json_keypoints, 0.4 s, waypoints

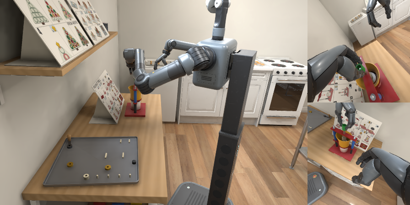R 514 -256 273, -32 13 -94, 83 51 -21, 40, tips 17 18 124, 26 75 125, 6 75 124, -15 75 121. L 596 -13 264, -12 -8 -99, -55 83 0, 18, tips 17 -28 123, 25 -64 125, 6 -63 124, -14 -43 56. Base. Camera -257 1271 739, 44 -81 -40, -87 -49 3
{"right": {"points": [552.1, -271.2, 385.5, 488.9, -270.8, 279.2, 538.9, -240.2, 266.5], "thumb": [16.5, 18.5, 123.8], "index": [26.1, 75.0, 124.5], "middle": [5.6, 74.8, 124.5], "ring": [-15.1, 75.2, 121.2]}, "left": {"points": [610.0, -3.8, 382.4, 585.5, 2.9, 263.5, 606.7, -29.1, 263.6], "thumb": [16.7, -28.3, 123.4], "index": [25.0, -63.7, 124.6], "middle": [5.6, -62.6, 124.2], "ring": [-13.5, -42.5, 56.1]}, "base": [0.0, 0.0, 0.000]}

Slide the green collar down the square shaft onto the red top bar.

{"right": {"points": [552.0, -271.0, 385.6, 488.8, -270.7, 279.3, 538.7, -240.1, 266.6], "thumb": [16.6, 18.2, 123.9], "index": [26.0, 75.5, 124.7], "middle": [5.6, 74.5, 124.2], "ring": [-15.5, 75.5, 121.2]}, "left": {"points": [611.4, -3.1, 357.8, 589.9, -1.5, 239.2, 603.1, -21.3, 238.9], "thumb": [17.9, -41.0, 120.3], "index": [24.0, -56.7, 122.6], "middle": [5.6, -57.5, 122.4], "ring": [-13.4, -42.6, 56.0]}, "base": [0.0, 0.1, 0.000]}
